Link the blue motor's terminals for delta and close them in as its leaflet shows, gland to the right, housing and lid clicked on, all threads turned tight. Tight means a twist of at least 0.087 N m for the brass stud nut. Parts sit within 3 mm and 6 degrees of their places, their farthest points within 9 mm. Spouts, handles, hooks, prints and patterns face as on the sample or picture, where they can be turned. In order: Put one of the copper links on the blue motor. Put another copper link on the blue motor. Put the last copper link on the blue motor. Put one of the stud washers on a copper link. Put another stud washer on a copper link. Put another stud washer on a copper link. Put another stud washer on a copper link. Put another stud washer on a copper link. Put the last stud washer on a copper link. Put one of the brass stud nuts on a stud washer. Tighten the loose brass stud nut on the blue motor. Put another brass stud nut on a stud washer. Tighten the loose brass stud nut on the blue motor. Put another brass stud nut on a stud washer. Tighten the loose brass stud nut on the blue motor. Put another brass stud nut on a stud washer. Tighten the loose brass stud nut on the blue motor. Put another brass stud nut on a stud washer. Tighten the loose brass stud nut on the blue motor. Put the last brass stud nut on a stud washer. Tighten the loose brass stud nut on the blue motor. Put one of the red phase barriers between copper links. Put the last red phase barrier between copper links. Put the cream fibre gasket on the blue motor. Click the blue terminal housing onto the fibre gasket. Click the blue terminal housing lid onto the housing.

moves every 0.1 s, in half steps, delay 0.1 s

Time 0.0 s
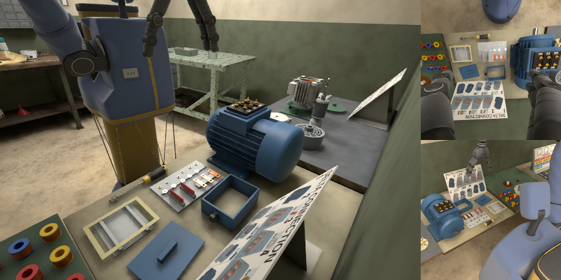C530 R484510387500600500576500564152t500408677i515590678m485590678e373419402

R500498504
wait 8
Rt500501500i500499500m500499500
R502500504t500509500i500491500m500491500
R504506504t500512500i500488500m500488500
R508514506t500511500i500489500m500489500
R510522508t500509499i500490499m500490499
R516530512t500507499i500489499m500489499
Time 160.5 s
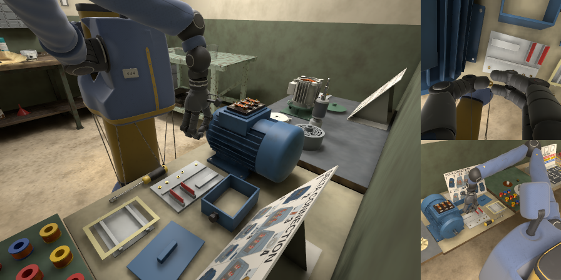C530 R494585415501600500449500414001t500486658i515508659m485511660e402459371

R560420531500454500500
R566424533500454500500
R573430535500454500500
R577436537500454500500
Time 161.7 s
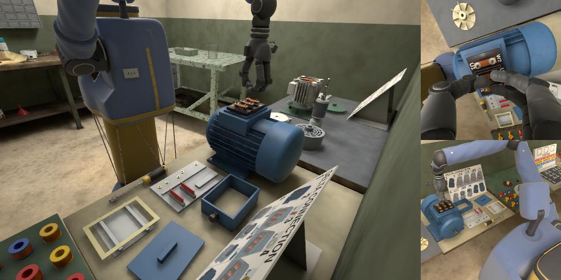C530 R543552437499600500546501411001t500486658i515508659m485511660e436439412

R524532514
R508528506
R502516504
R498506502
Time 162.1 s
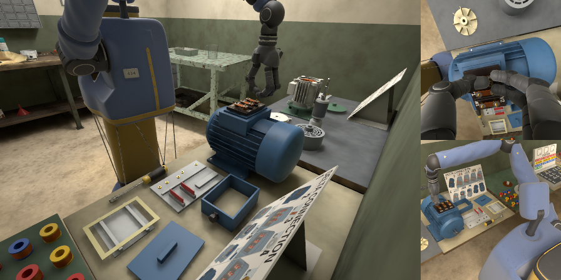C530 R549558440500600500552501415001t500486658i515508659m485511660e443442415

hold
hold
hold
R500502502
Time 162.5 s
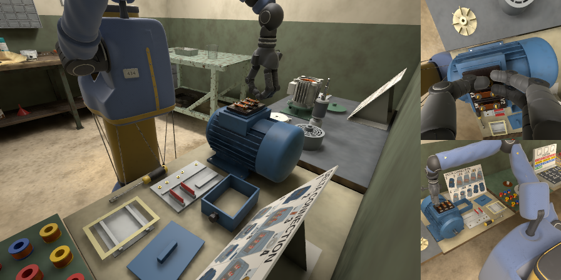C530 R549559440500600500552500415001t500486658i515508659m485511660e443443414

R498506502
R498506502
R500504502
hold
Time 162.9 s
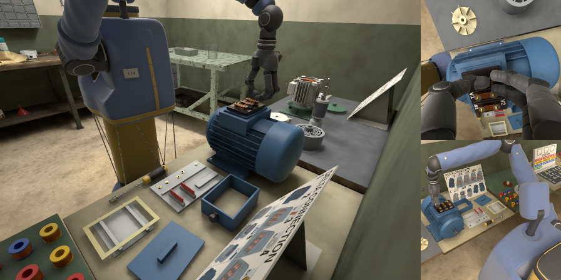C530 R549560440500600500552500414001t500486658i515508659m485511660e443443414

hold
R498498504
hold
hold
hold
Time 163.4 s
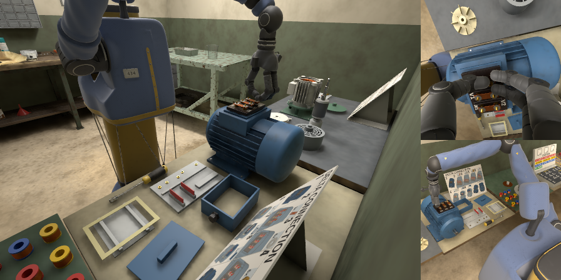C530 R549560440500600500552500414001t500486658i515508659m485511660e443444414

hold
R500500502498500500500
hold
R500500504
R500500504
R500502504
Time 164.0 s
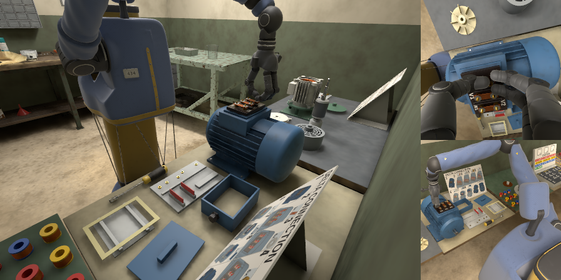C530 R549561440500600500552500414001t500486658i515508659m485511660e444444414

R500502502
hold
hold
R500498502500522500500t500503498i500499500m500495498
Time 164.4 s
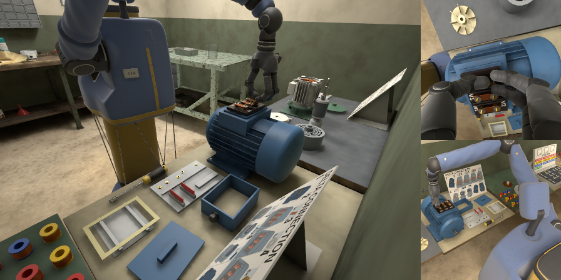C530 R549561440500600500552500414001t500486658i515508659m485512660e444444414

R500498500500548500500t500505497i500498499
R500498498500576500500m500494497
R500498496500596500500
R498500496500602500500i500499500m500493497
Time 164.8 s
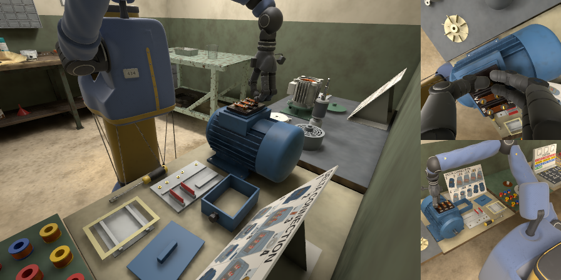C530 R549561440500600500522500402000t500487658i515507658m485512661e444447410

R496500496498602500500t500505498
R496500496498602500500
R494500498500600500500
R494500498500600500500e506532476
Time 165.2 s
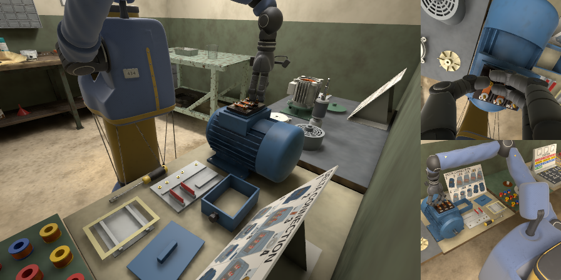C530 R549561438501600500440500420000t500487658i515506658m485512661e445457401

R492500500500602502500
R492500500498602502500
R492500502498600500500
R492500504500594500500
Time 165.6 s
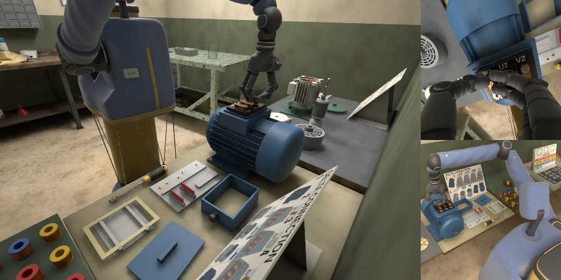C530 R547561437500600500404500474000t500487659i515506658m485512661e446462398

R492500504500592500500e504518490
R492500506500588502500e500494504
R492500508498586502500e500496502
R494500508500586500500e502506498
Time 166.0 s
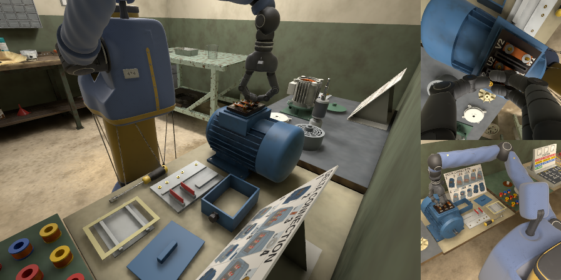C530 R546561437500600500409500540000t500486659i515506658m485511661e446464396

R494500508500586500500e500496504
R496500508500584500500e502500502
R496500510500584502500e508514496
R498500510500584500500e504502502
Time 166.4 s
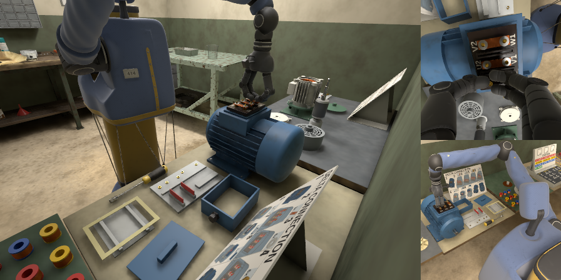C530 R545561438501600500451500587000t500486659i515506658m485511661e445463396

R498500510498586500500e504494508
R500498510498584500500e508508502
R500498510500584500500t500503498i500501501m500496498e508512498
R502498510500586500500e504496506
